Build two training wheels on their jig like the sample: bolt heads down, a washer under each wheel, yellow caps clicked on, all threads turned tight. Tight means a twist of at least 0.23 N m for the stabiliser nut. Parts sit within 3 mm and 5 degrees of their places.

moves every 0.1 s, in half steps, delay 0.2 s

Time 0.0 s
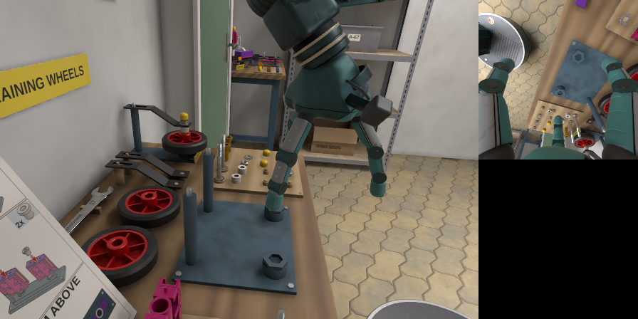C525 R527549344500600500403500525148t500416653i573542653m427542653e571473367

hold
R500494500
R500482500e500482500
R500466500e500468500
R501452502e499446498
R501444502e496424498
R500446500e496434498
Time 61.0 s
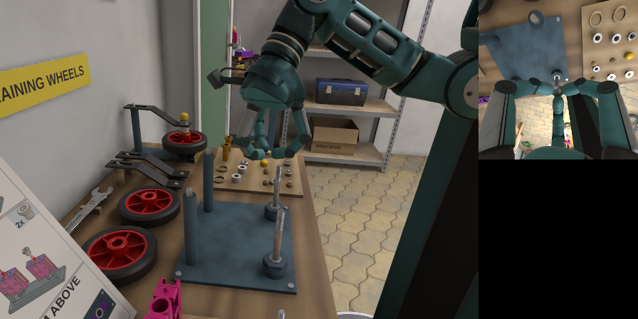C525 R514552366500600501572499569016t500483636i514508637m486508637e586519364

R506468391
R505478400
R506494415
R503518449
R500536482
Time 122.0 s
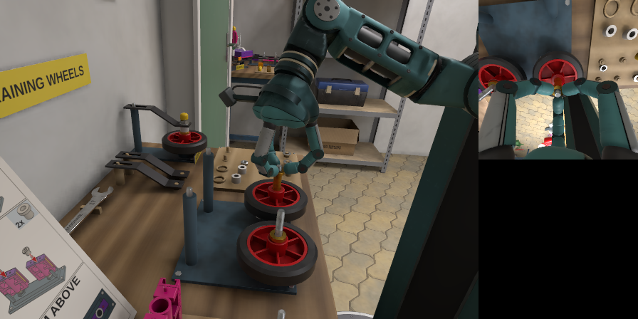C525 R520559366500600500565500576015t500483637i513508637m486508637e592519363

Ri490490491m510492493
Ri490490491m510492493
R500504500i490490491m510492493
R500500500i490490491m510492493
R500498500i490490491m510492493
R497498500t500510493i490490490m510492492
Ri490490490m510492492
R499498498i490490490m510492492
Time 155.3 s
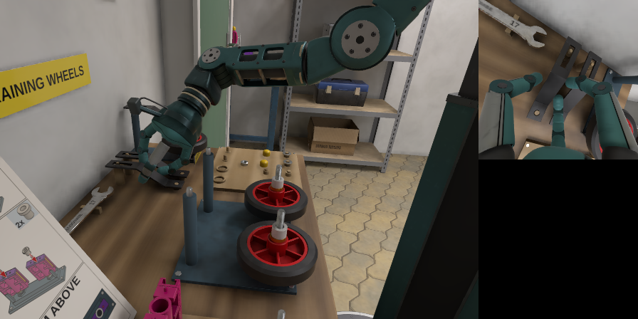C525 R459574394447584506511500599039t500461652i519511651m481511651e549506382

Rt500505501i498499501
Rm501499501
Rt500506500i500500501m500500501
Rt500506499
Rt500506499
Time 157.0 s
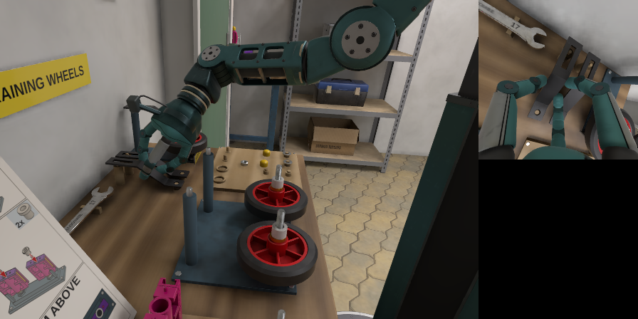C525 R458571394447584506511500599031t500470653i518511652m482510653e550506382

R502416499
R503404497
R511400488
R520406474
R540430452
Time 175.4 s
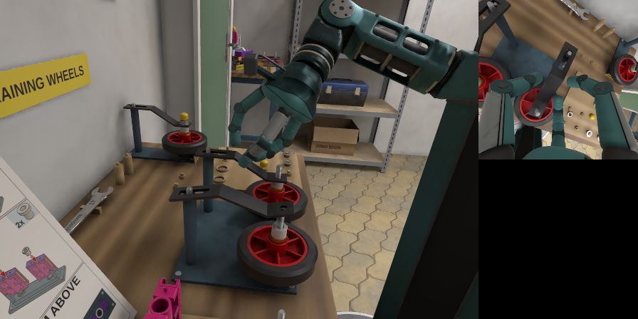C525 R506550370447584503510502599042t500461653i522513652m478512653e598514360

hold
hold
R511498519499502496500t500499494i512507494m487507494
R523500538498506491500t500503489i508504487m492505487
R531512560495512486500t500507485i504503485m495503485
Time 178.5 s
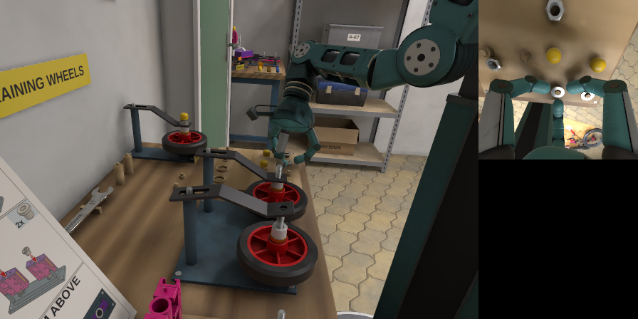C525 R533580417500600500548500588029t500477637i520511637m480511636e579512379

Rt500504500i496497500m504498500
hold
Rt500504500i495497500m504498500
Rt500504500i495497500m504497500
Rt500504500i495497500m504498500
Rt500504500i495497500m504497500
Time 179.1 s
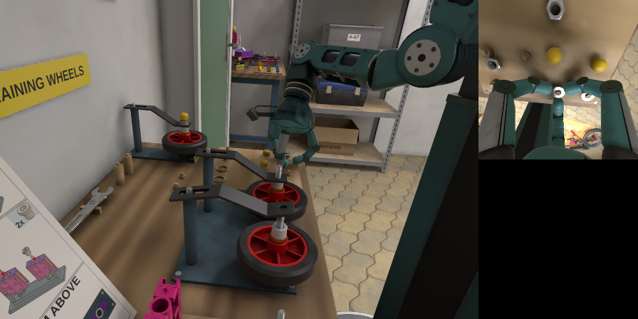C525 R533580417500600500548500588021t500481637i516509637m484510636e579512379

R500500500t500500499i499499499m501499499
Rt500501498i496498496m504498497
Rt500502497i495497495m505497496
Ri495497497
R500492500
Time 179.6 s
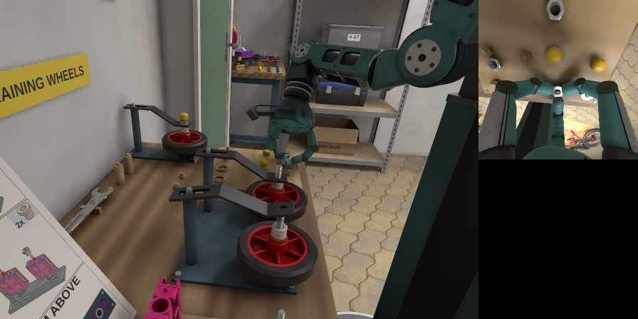C525 R533580417500600500548500588016t500483636i513508637m486508637e579512379

R500478500
R500460500500502500500t500502499
R499444498500506500500
R497438484500512500500
R493440461500516500500
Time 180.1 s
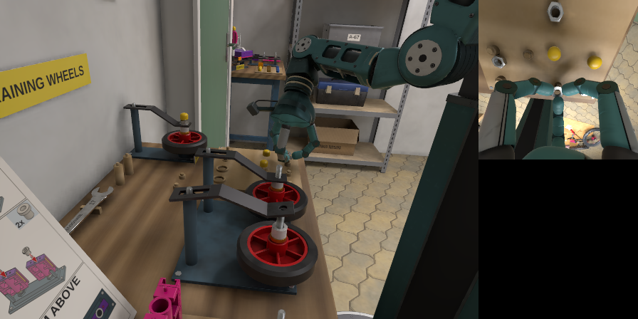C525 R533575417500600500549500587016t500483636i513508637m486508636e580512379

R487452437
R483464419500498500500
R480472411500488500500
R482476410500486500500
R481478405498488501500
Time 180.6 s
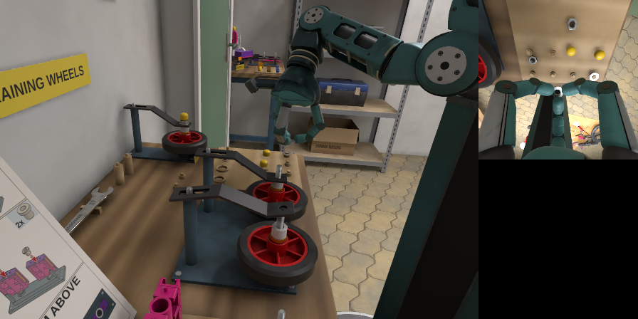C525 R531562405500600500555500584016t500483636i513508637m486508636e584513371

R478478397
R477476392
R478474389
R476474388
R475474389
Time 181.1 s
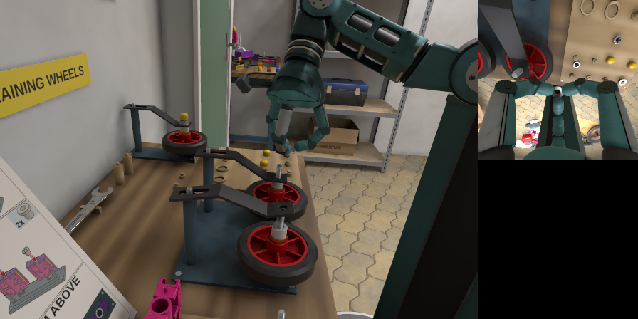C525 R526555380500600501548500588016t500483636i513508637m486508636e590514364

R475474389
R475474389497498500500
R476476394
R478480402
R484496424
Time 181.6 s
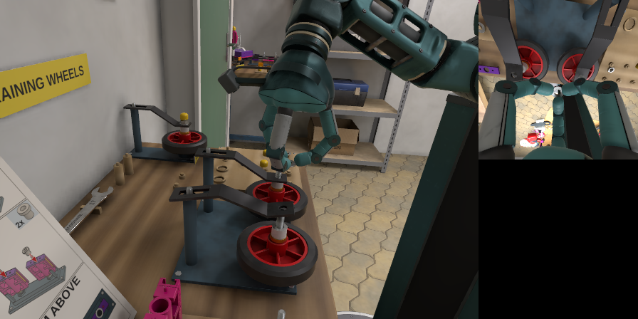C525 R520549350500600500547500588016t500483636i513508637m486508636e590514363

R490518455
R495524483
R499514496
R500504500
hold
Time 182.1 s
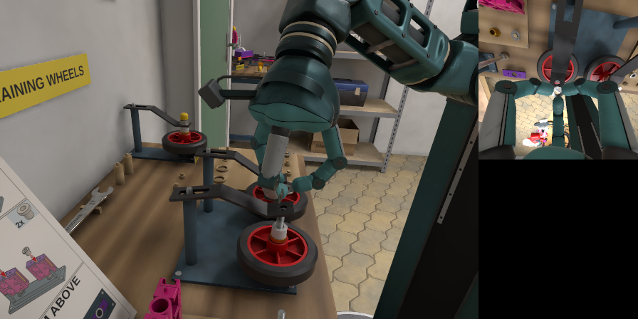C525 R516549334500600500547500588016t500483636i513508637m486508636e585514362

hold
hold
hold
hold
R502490517
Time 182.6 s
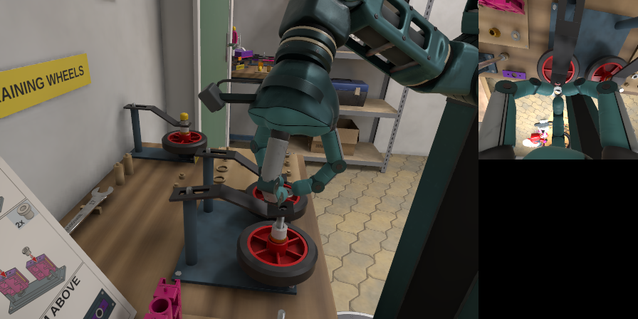C525 R516550334500600499547500588016t500483636i513508637m486508636e586514362

R502480536
R506480559
R508486576
R511492591
R511496597
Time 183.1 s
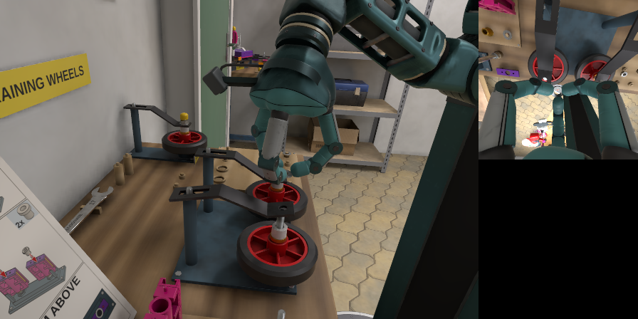C525 R517547343500600499547501588016t500483636i513508637m486508636e586514363

R511500591
R508504578
R505518549
R503528521
R501522504
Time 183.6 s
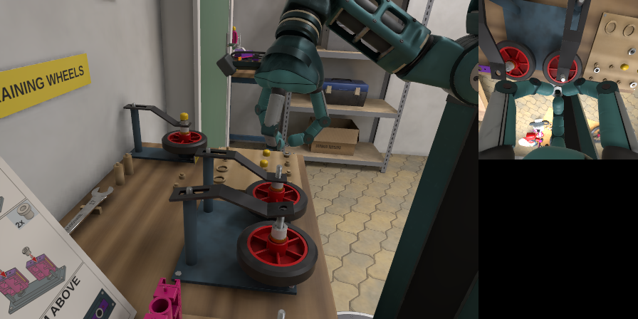C525 R519546365500600499547501588016t500483636i513508637m486508636e587514364

hold
hold
R500500500t500502500i496496496m504496497
Ri496496496m504496497
Ri496496496m504496496
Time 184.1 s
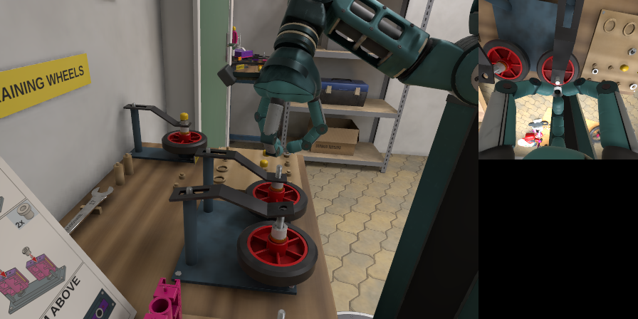C525 R520550366500600499547501588016t500483636i513508637m486508636e588514364

Rt500502499m504496497
Ri496497497m504496497
Ri496497497m504496497
Ri496497497m504496497
Rt500502498i496497497m504496497
R500504500495500504500i496497497m504496497
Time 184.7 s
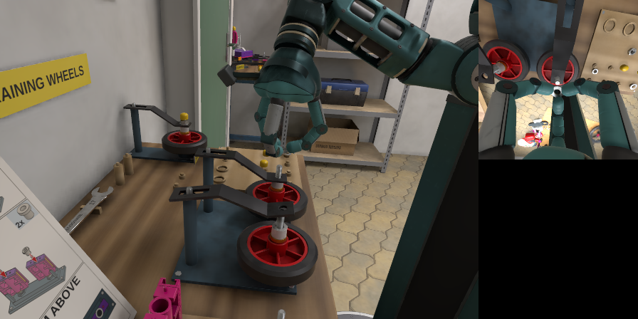C525 R520550366500600499547501588015t500483637i513507636m486508636e588514364

R501506502491500508500i496497497m504496497
R501512502492500507500i496497497m504496496
R500516500m504496497
R502522499m504496497
R500524500i496497497m504496497
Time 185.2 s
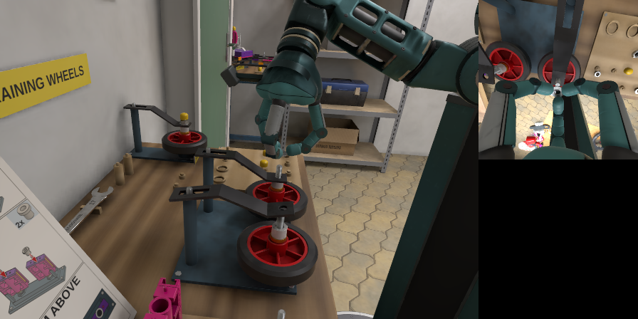C525 R520552366496600495547506588016t500483637i513507636m486508636e589514364

R500520500m504496497
R500514500i497497498m504496497
R500510500i497497498m504496497
R500510500i497497498m504496497
Ri497497498m504496497
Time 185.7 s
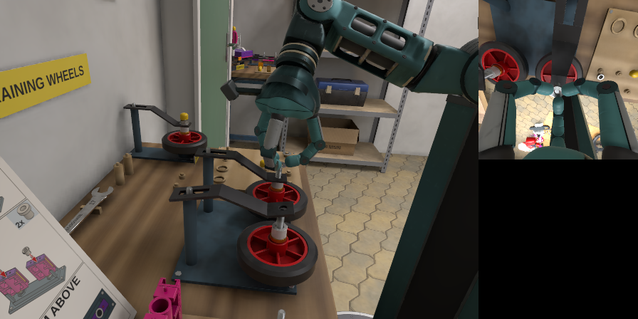C525 R520556366496600495547506588016t500483637i513507636m486508636e591514363

R500502500i497497497m504496497
Rt500503498i497497497m504496497
Ri497497497m504496497
R500502500i497497498m504496497
R500512500i497497498m504496497
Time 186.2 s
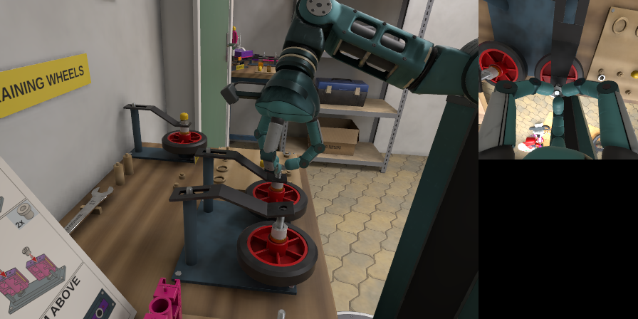C525 R520558366496600495547506588016t500483637i513507636m486508636e591514363

R500522500i497497498m504496497
R500522500i497497498m504496497
R500514500i497497498m504496497
Ri497497498m504496497
Ri497497498m504496497
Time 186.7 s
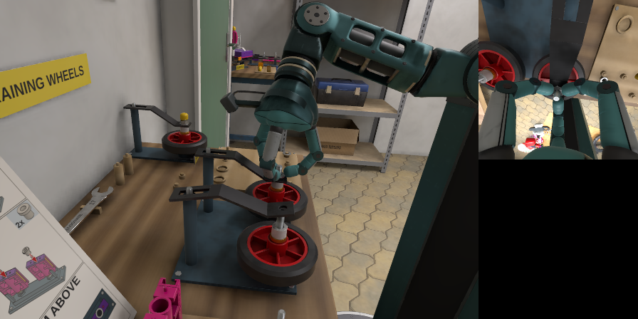C525 R520562366496600495547506588016t500483637i513508636m486508636e592514363

Ri497497498m504496497
Ri497497498m504496497
Ri498498499m503497498
Rt500501500i499499500m501499500
Rt500499500i501500500m499500500
Rt500498500i501501500m499501500
Rt500497500i502501500m498501500
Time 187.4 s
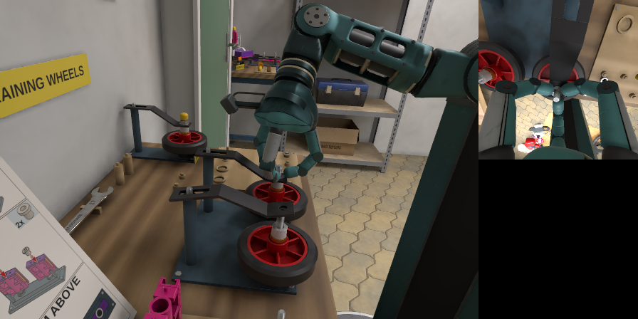C525 R520562366496600495547506588016t500483637i513508636m486508636e592514363

Rt500497500i503502500m497502500
Rt500494500i507504501m494504501
Rt500488502i514508501m488507501
Rt500486503i519511504m482511505
Rt500486508i522513509m482511509
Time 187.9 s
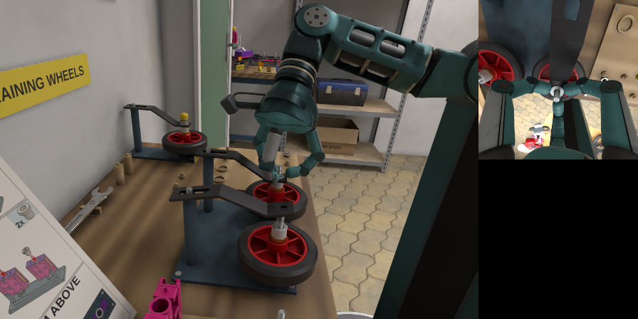C525 R520562366496600495547506588025t500477637i517510636m482510635e592514363

Rt500492506i512507508m491505507
Ri502501504m498501504
Ri496498501m502499501
hold
hold
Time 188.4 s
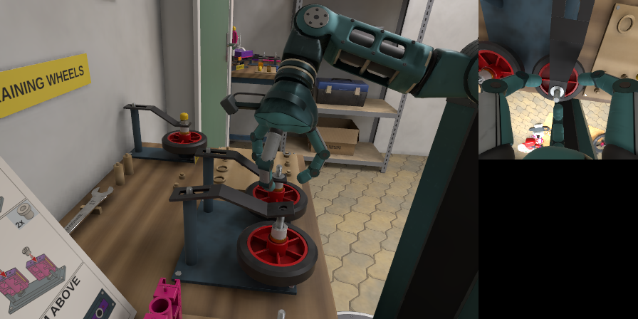C525 R520562366496600495547506588063t500462644i536521644m465520644e592514363

Ri499499500
hold
hold
R500496500
R500480500
R499460498
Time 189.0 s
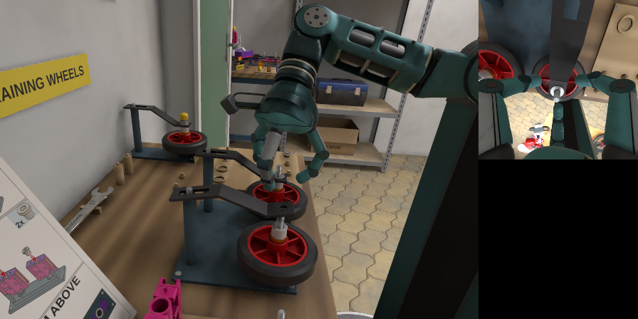C525 R520562366496600495547506588060t500462644i533519644m466519644e592514363

R495442491502494506500
R489434478506486513500
R479444455510480518500
R470460436511476519500
R463472424513474521500
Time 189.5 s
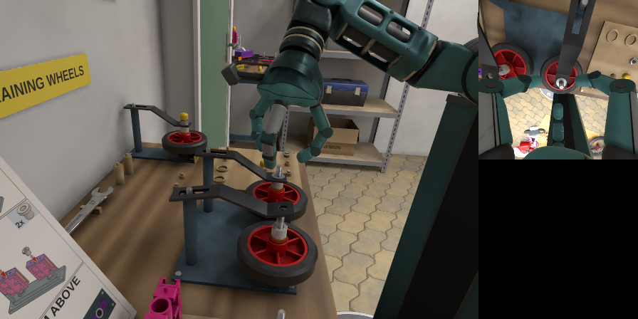C525 R518549363490599498541506591060t500462644i533519644m466519644e591514363

R460480424514474522500
R460484424514476522500
R462488429511476522500
R472504447509482516500
R482518468506488510500
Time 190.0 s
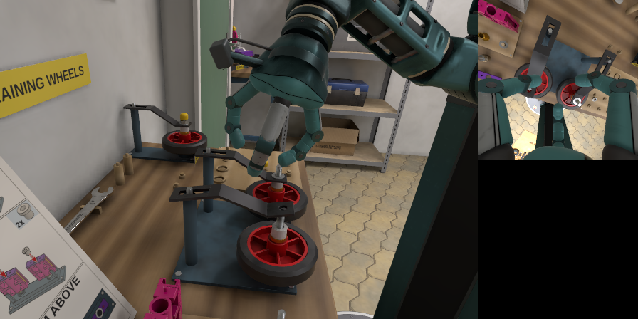C525 R508543344471596506519499598060t500462644i533519644m466519644e588514363

R492516485502494506500
hold
hold
R500500500
Rt500501503i498499501m502499501
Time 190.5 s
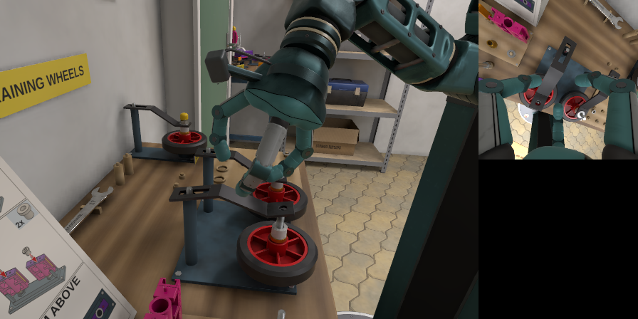C525 R504545338464593507511496599060t500462644i533519644m466519644e588514363

hold
Ri498499501m502499501
Rt500502502i498499501m502499501
Rt500502502i498499501m502499501
Rt500502502i498499501m502499501
Rt500501502i498499501m502499501
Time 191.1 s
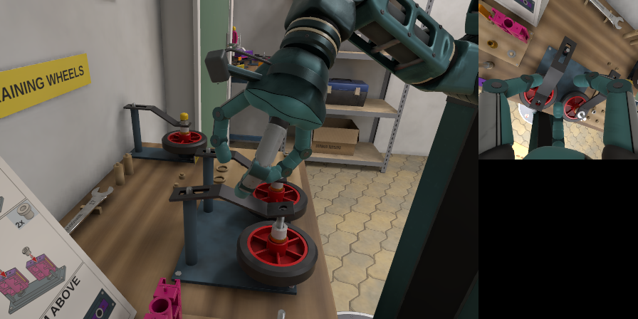C525 R504545338464593507512497599056t500463648i531518646m469518646e588514363

Rt500499502i498499501m502499501
Rt500498502i498499501m502499501
Rt500498502i498499501m502499501
Rt500498501i498499501m502499501
Ri498499501m502499501
Ri498499501m502499501
Ri498499501m502499501
Ri498499501m502499501
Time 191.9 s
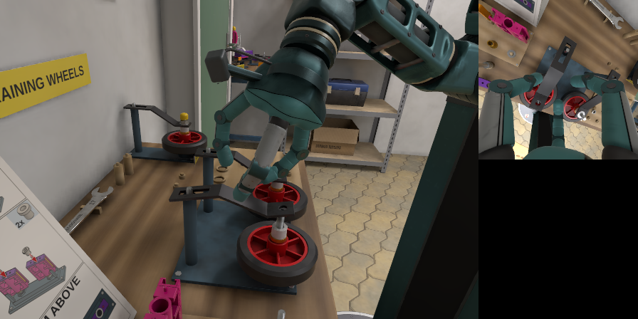C525 R504545338464593507512497599050t500462652i527516648m473516648e588514363

R500502500i498499501m502499501
R497510500i498499501m502499501
R493518501i498499501m502499501
R493522501500500497500i498499501m502499501
R493520501i498499501m502499501
R493516501i497499501m502499501
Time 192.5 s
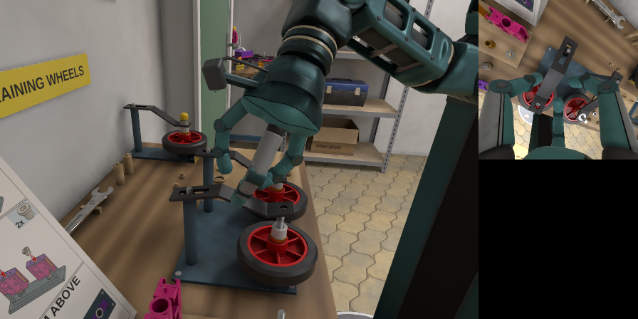C525 R503548338464593507512497599046t500462652i524514650m476514650e588514363

R494512500m503499501
R497506497i497499501
R499502496i497499501m503499501
Rm503499501
Ri497499501
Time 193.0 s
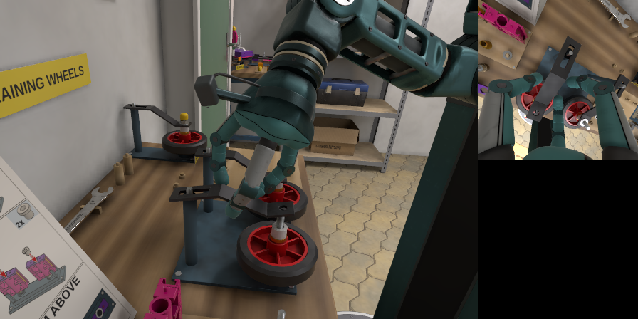C525 R502551338465594507511496599041t500462652i521512652m479512652e587514363

Ri497498500m503499500
Rm503498500
Rt500504501m502499500
hold
Rt500505501
Rt500506500
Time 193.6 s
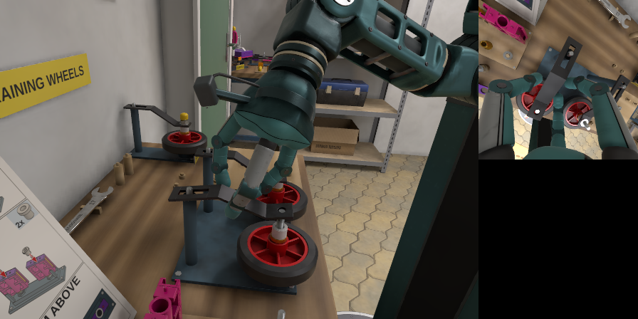C525 R502551338465594507511496599036t500462652i518510652m482510652e586514363

hold
hold
hold
Rt500501500
hold
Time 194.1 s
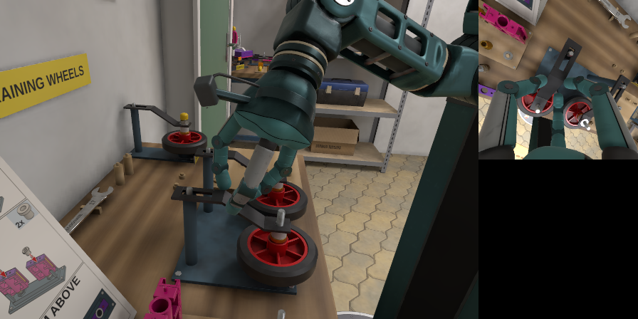C525 R502551338465594507511496599029t500471653i517510652m483510652e586514363

hold
Rt500502500
hold
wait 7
R506486516t500489493i516509493m484509493
R515476535499502498500t500493488i511507485m489507485
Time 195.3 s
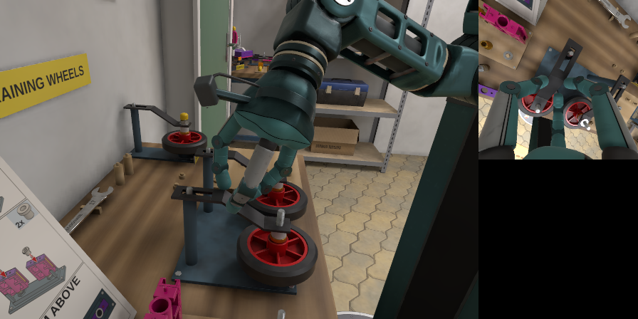C525 R502551338465594507511496599028t500472653i517510652m483510652e586514363

R521484561499506496500t500497485i509505485m491505485
R527502580496510493500t500505490i500500491m501500491
R532516594496512490500t500506495i494496497m507496497
R536522599496514490500i495497499m503498499
R535524600496514490500t500503499i495497499m505497499
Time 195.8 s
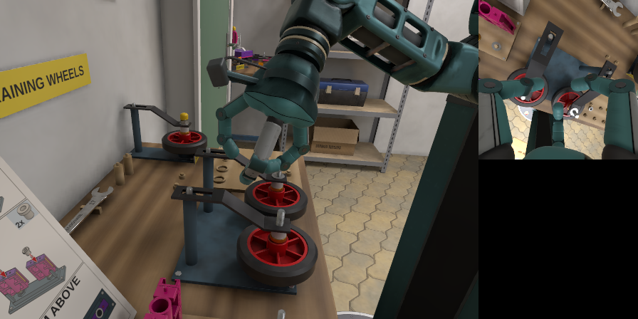C525 R506548349468595507515498599046t500468638i527515637m473515637e590514363

R535524600496514490500t500502501i499500500m501500500
R535526600497514487500t500507496i486492492m515491492
R535526600497516487500t500502500i499499500m501499500
R534524603498516489500t500505497i494497497m506497497
R534524603496514490500t500500502i506503504m494503504
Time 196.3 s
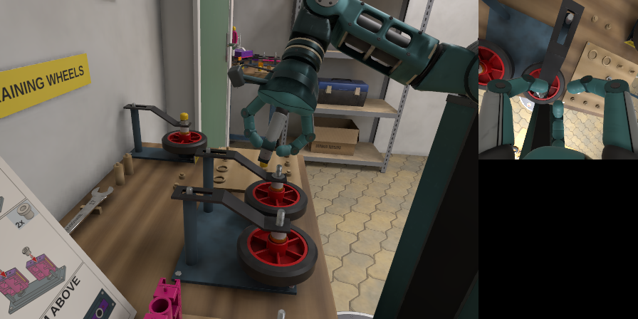C525 R515554375478597506527501596029t500475637i519511635m481511635e592514363

R536524602496514490500t500500501
R535524600498514489500
R532522594498518489500
R530522588498520489500
R528522584496522490500
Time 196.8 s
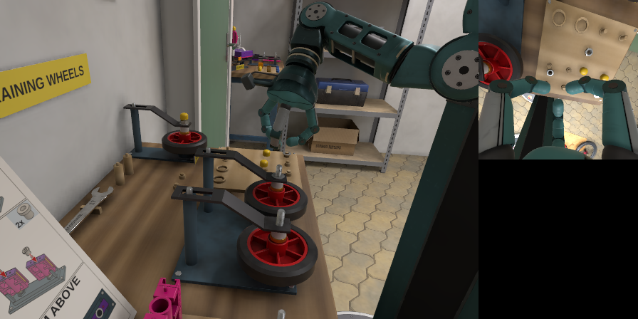C525 R525561401487599504539502592028t500477636i519511636m481511637e585514369

R527522583496520490500
R527526580498512491500
R525530571498504491500
R517540546499498493500
R506544522499498496500
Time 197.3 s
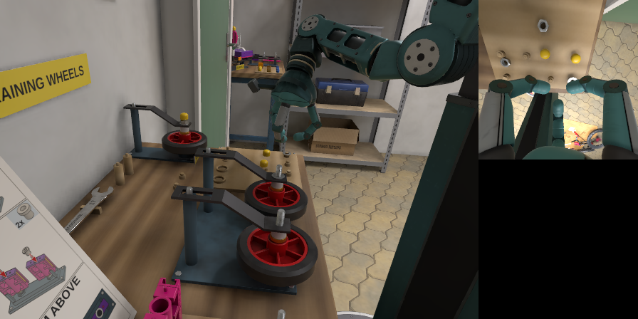C525 R533567423496600501554501584029t500477636i520512637m480511637e579511381

R501530504
hold
hold
hold
hold
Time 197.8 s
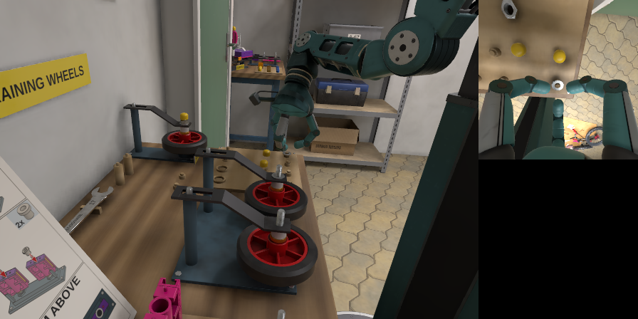C525 R535575429500600500553501585029t500477636i520512637m480511637e577509388

R500512500
R500524500
R500524500
R500518500500498500500
R499510498
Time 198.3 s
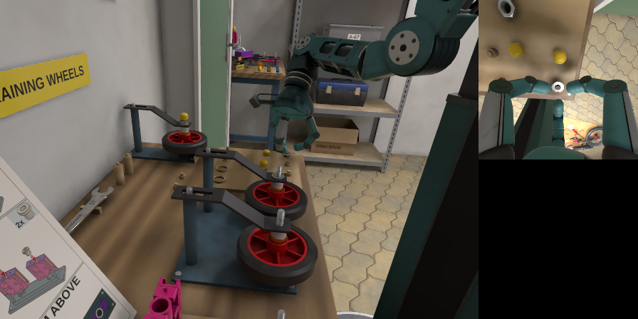C525 R535577429500600500553500585029t500477636i520512637m480511637e577509388

R499504498
hold
hold
Rt500506500i495497500m505497500
hold
hold
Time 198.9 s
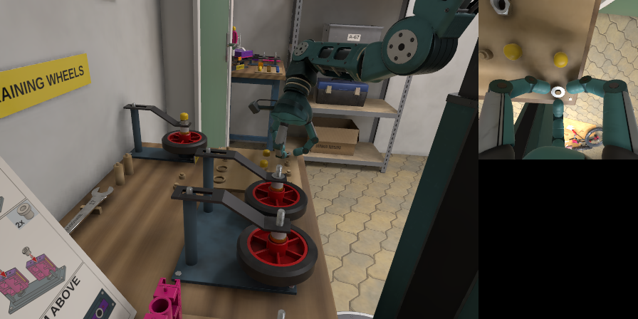C525 R535580429500600500553500585029t500477636i520512637m480511637e576509388

Rt500504500i495497499m505497499
Ri495497500m505497500
Rt500501500i498499500
Rt500500499i498499498m502499498
Rt500502497i496497496m504498496
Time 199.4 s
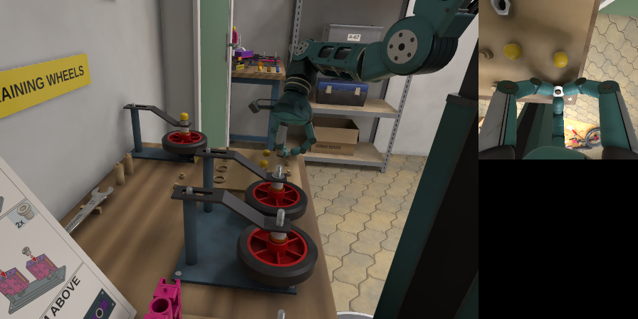C525 R535580429500600500553500585015t500483637i514508637m486508637e576509388

R500496500
R500480500
R500462497500502500500
R499446493500504500500
R496442474500506500500
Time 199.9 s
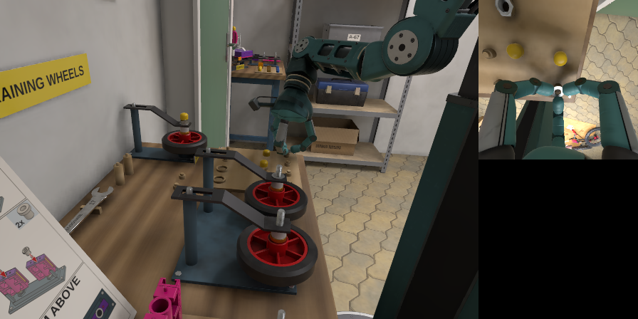C525 R535577429500600500553500585016t500483636i514508636m487508636e576509388

R491450447500510500500
R485462422
R482472410
R481476405499494498500
R481478405499490498500
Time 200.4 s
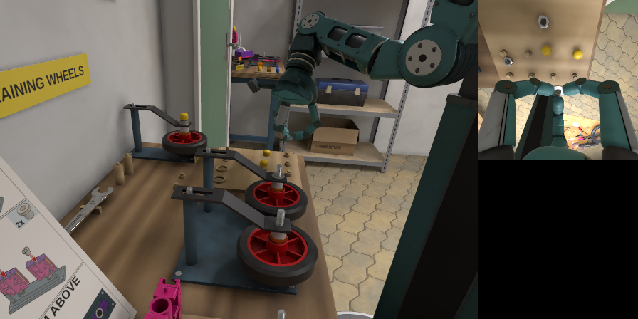C525 R532565417500600500557500582016t500483636i514508636m487508636e580512379

R479478404500492500500
R480478398498496501500
R481476394
R480474392
R477474392
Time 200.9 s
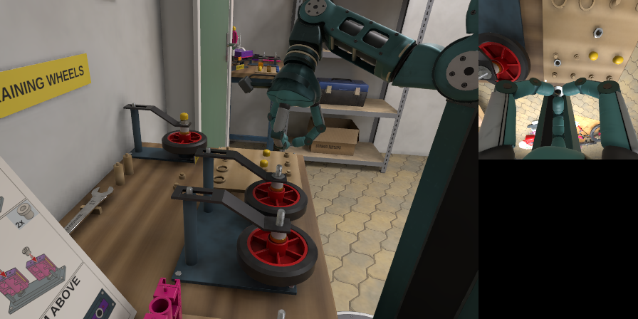C525 R527559391500600500553500585016t500483636i514508636m487508636e586514367

R477476392
R477476392
R479476394
R479476394
R476474394
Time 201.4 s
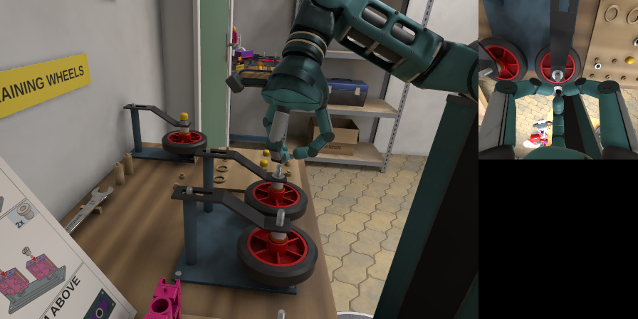C525 R522552363500600500553499585016t500483636i514508636m487508636e592514363

R477478398t500502499i496496497m503497497
R479482407i496496497m503497497
R486498430i496496497m503497498
R491518460i496496497m503497498
R497524484i497496497m503497498
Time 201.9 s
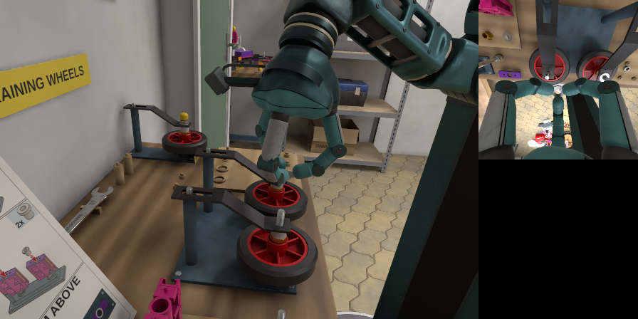C525 R517546337500600500553500585016t500483636i514508636m487508636e587514363

R500514497i497496497m503497498
Ri497496497m503497498
Ri497496497m503497498
Ri497496497m503497498
Ri497496497m503497498
